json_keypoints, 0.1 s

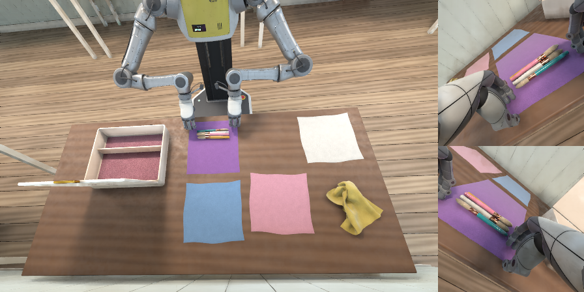R 513 -113 21, 0 0 -100, 100 0 0, 31, tips 15 26 134, 25 74 135, 6 74 135, -11 76 131. L 514 99 20, 0 0 -100, -100 0 0, 32, tips 14 -26 134, 24 -74 135, 6 -74 135, -11 -76 131. Base. Camera 1143 103 999, -44 -7 -89, 1 100 -9
{"right": {"points": [513.6, -112.6, 140.6, 487.7, -113.2, 20.7, 538.9, -113.2, 20.6], "thumb": [14.6, 26.3, 133.9], "index": [24.9, 73.5, 135.4], "middle": [6.2, 74.0, 135.3], "ring": [-11.0, 75.7, 131.2]}, "left": {"points": [513.8, 98.9, 139.7, 487.3, 99.2, 19.8, 539.8, 99.1, 19.6], "thumb": [14.4, -25.5, 134.2], "index": [24.4, -74.3, 135.3], "middle": [6.3, -74.0, 135.1], "ring": [-11.0, -75.7, 131.3]}, "base": [0.0, 0.0, 0.000]}

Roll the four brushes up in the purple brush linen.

{"right": {"points": [513.6, -112.6, 140.7, 487.3, -113.2, 20.8, 539.3, -113.2, 20.7], "thumb": [14.6, 26.8, 133.8], "index": [24.9, 74.6, 135.4], "middle": [7.1, 74.9, 135.3], "ring": [-11.0, 75.9, 131.3]}, "left": {"points": [513.9, 98.9, 140.0, 489.6, 99.3, 20.0, 537.7, 99.2, 19.9], "thumb": [14.4, -27.6, 133.8], "index": [24.4, -73.3, 135.3], "middle": [6.3, -74.3, 134.9], "ring": [-11.1, -75.6, 131.3]}, "base": [0.1, 0.3, 0.000]}
